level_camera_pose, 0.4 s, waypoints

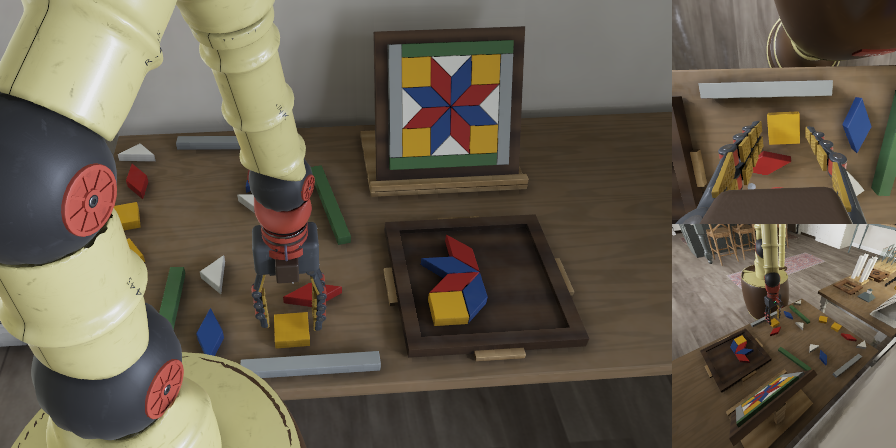R -71 820 641, 0 100 -1, -100 0 -10, 70. Base. Camera 870, 0 70 72, 100 0 0
R482705410500600499400500490070 B500500500

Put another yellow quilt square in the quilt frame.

R482709410500600500400500490070
